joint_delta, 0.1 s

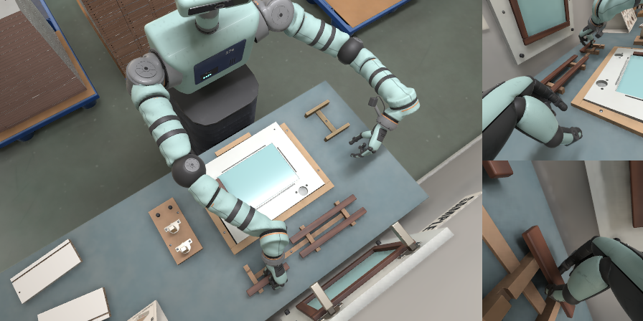R joints 94 30 -91 39 77 -66 56, 753 -228 29, 0 -43 -90, 100 0 0, 10, tips 13 23 105, 13 54 106, 5 36 62. L joints 53 53 -17 80 127 -94 26, 571 232 110, -33 -48 -81, -83 56 0, 18, tips 13 -18 104, 13 -61 105, 5 -37 62. Torso joints 187. Base. Camera 681 -288 1027, -29 19 -94, 55 83 0

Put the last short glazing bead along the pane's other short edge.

R500500500499500500499490t500503500i501495500m500500500 L500500500499500500500501t500500500i500500500m500500500 B500500500
